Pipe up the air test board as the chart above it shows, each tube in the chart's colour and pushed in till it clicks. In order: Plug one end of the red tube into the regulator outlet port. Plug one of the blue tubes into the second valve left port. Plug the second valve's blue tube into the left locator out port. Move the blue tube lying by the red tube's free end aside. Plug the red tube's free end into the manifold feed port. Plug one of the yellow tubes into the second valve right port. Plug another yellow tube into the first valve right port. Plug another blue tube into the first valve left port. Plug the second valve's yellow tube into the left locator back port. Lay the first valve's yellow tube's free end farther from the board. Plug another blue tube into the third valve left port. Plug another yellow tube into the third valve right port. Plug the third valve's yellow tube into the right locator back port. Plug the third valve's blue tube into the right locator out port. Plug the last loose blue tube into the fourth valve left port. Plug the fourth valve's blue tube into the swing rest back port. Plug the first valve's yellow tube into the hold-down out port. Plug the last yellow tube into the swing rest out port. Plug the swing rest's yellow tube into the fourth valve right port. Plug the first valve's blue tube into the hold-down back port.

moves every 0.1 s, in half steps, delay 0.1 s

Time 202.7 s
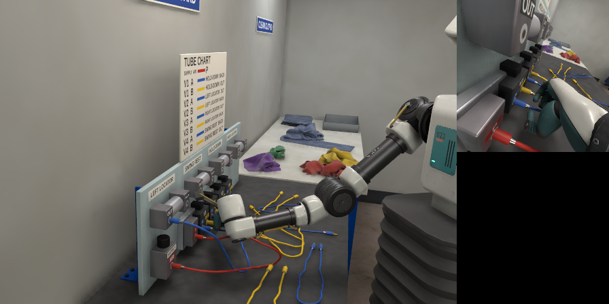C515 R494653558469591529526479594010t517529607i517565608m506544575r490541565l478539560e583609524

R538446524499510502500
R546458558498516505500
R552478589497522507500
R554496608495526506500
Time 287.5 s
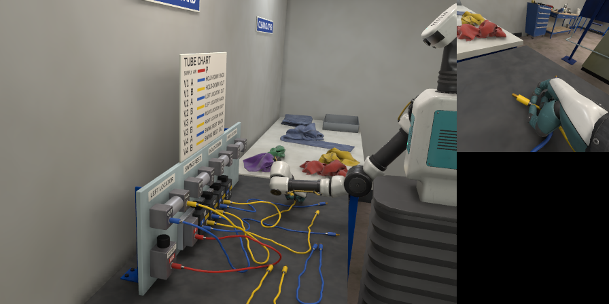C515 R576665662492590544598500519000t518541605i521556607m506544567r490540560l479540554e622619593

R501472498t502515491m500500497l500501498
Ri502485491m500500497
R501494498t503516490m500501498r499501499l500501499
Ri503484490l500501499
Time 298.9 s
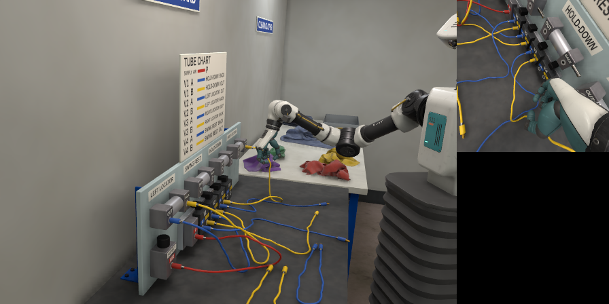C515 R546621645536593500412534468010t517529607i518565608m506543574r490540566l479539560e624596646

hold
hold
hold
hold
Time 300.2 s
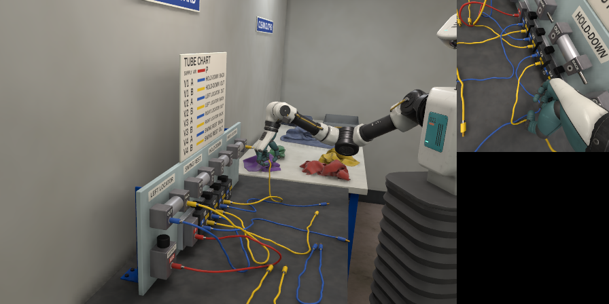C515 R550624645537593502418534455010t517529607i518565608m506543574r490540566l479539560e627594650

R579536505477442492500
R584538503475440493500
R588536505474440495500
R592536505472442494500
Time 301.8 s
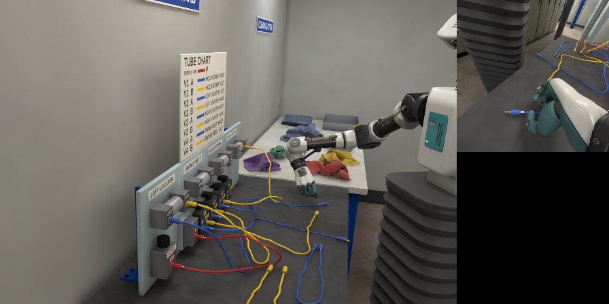C515 R598659652544590497494500400010t517529607i518565608m506543574r490540566l479539560e649592660

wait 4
R500496496
hold
hold
hold
R510512498499496502500
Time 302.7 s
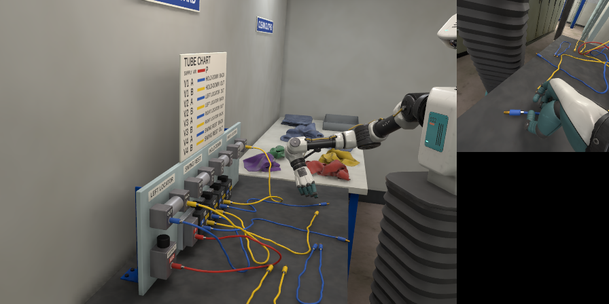C515 R598659651544590498494500400010t517529607i518565608m506543574r490540566l479539560e648592660

R517528497
R522544495500496500500
R520546496502496501500
R512536497
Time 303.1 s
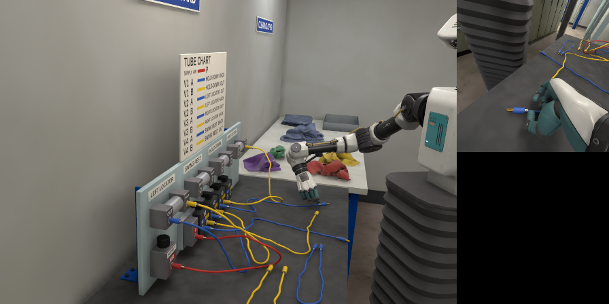C515 R602668651543590499497500400010t517529607i518565608m506543574r490540566l479539560e650597657

R505522498500498500500
R501510498
hold
hold
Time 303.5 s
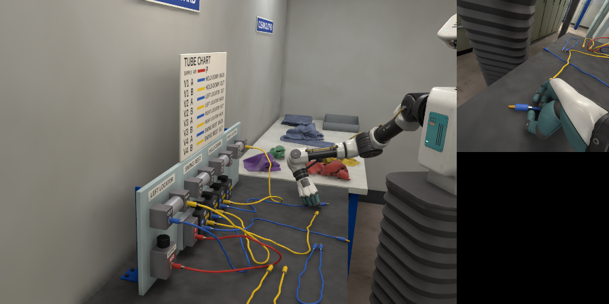C515 R602670651544590499498500400010t517529607i518565608m506543574r490540566l479539560e649600655

hold
R502494501
R501494503t500504500i500495500
hold
Rt500504500i500495500
Rt500503500i501495500
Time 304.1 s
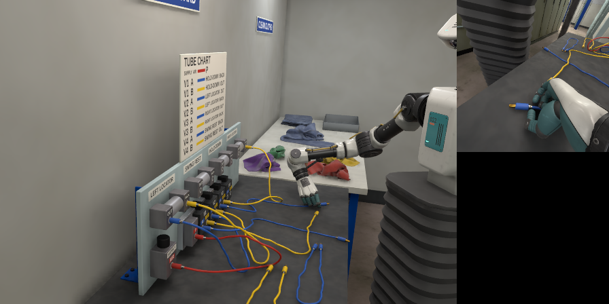C515 R602670652544590499498500400004t517533607i518560608m506543574r490540566l479539560e649599655

Ri501495500
Rt500502500i501495500
Rt500502500i500495500
Rt500503500i500495500
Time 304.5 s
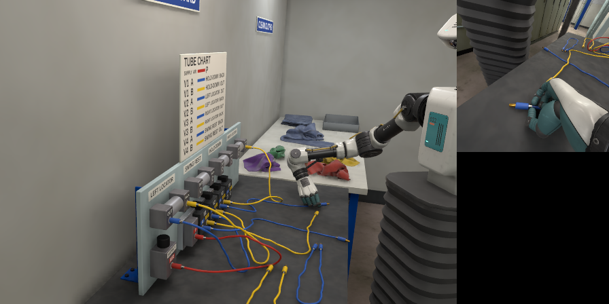C515 R602670652544590499498500400000t517535607i519555608m506543574r490540566l479539560e649599655

Rt500499499i500495499
Rt500499499i500499499
Rt501508495i502492495m500500499r500500499l500500499
Rm500500497r500500497l500500497
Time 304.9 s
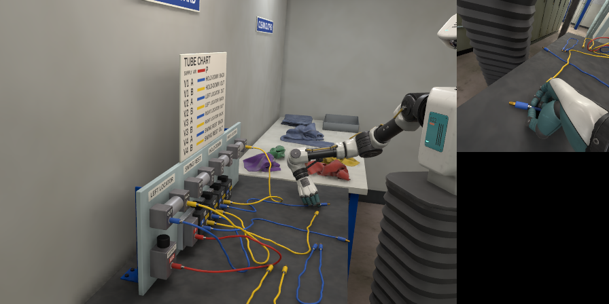C515 R602670652544590499498500400000t517535606i519552608m506543574r490540566l479539559e649599655

Rt501508497i501493496
R501488498t501508496m500500497r500500497
R502478496t501509496i501492495m500500497r500500497l501501498
R501462498t501510495m500500497l501501498
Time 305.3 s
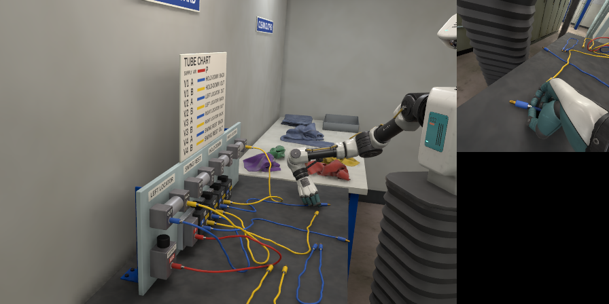C515 R602668652544590499498500400000t518535607i521552608m506543570r490540562l479540556e650598656

R501454498i500490494m500500497r500501498l501501498
R503460499t502511494i496492495m500500497r500501498l500500498
R502474496t503511494i497491494m500501498l500500498
R502486496t504512494i500489493m500501498r499501498
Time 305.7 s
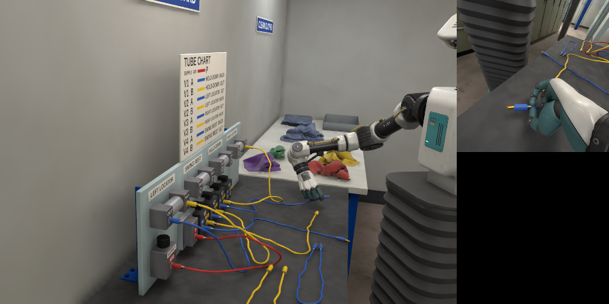C515 R602662652544590499498500400000t514536606i520552608m506544566r491541559l479540554e651592661

Rt505513493i502488492m500501498l500501498
Rt505513493m500501498r500501498
Rr500501498
Rm500500499l500501499
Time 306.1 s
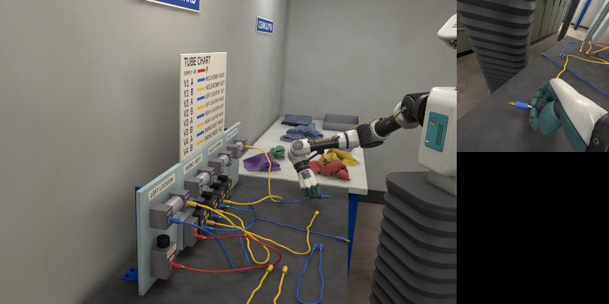C515 R602661652544590499498500400000t514536606i519552608m506545564r490542557l478541552e651591661

R489490491502506501500m500500499r500501499
R470478480502516501500
R446464464502528501500
R426454451504540502500
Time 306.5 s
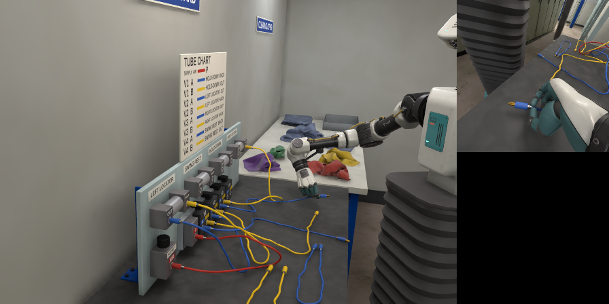C515 R597658648543590495488501401000t514536606i519552608m506545563r490543556l478542551e650590661

R415450446504548502500
R410448451502552501500t505514492i503487491
R412452456499554502500t505517490i503485489
R414456461501554503500t506519488i504483487
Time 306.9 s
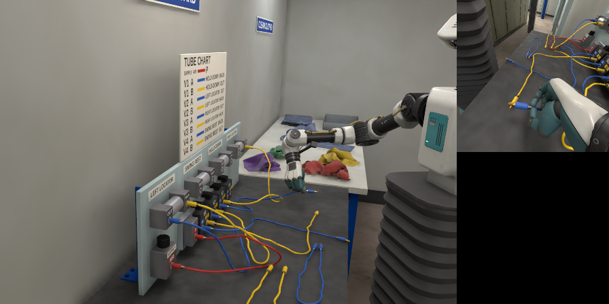C515 R579648638539590483455502411000t514537606i519551608m506545563r490543556l478542551e646589661

R418462467501554503500t506520488
R418464474501554503500t506520487i504482486
R421470480501554503500t506521487m500500501
R423472485501554503500t506521486i504481485r500500501l500499501
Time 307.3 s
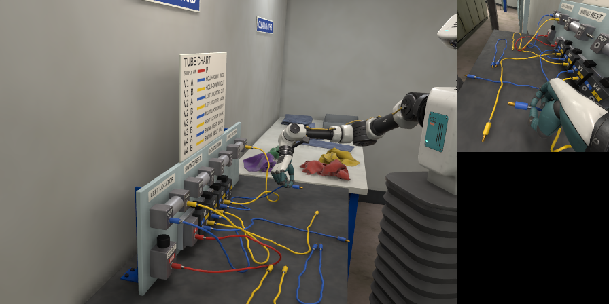C515 R563642632529591471426502433000t514537606i519551608m506545563r490543556l478542551e644590660

R425474490501554503500t506522486
R427474496500554504500t507522485i505480484
R432474500502554505500t507523484i505480483
R438476505502554505500i505479483
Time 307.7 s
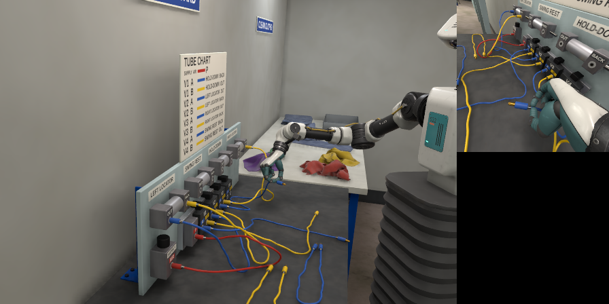C515 R547637631515591462407501464000t514537607i519551608m506545564r490543557l478541552e642593658

R443476509502554505500t507524483i505479482r499500499
R448478514500556504500l501500499
R455476517501554503500t507525482i505478481
R460476519503554503500t507525482i505478480m500500499
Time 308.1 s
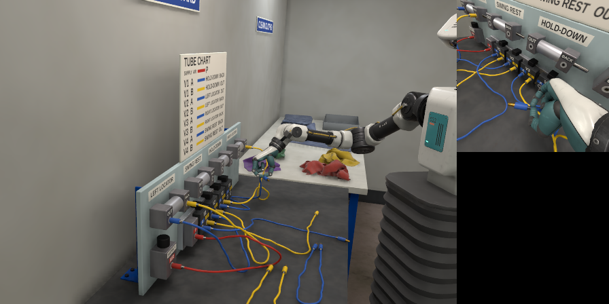C515 R536633634499592460400499501000t514537606i519551608m506545564r490543557l478541551e642597655

R466476522503554503500t508526481i506477480
R473478525503554503500l500501500
R479480528505554504500
R483480527504554506500i506477479r500501499
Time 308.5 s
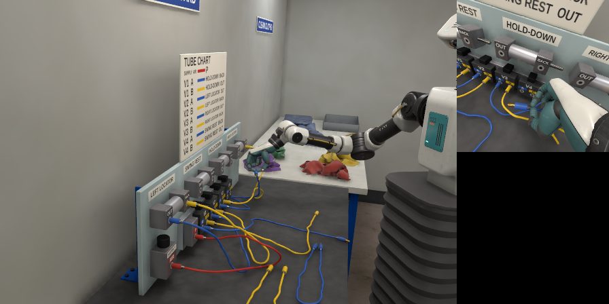C515 R529629641480592467409495541000t514537607i519550608m506545563r489543556l478542551e640602650

R488480526504554506500
R492480527504554506500
R497482527504554506500
R501484527503554503500t508527481
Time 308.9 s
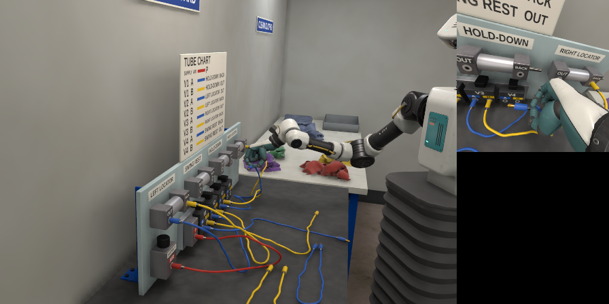C515 R527625647466591478431491571000t514537607i519550608m506545563r490543556l478542551e638608643

R506486529503554503500
R511488529503552503500t508527480
R515488529503552503500i506477478
R518486528504554502500
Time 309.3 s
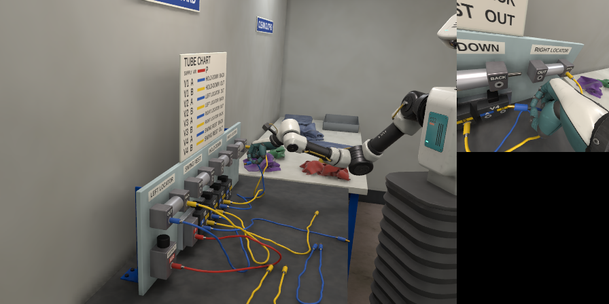C515 R528623654458591493461489591000t513538607i519550608m506545563r490543556l478542551e634613635

R522486530504554502500
R523486528504554502500
R525488527504554500500
R526486525504554500500
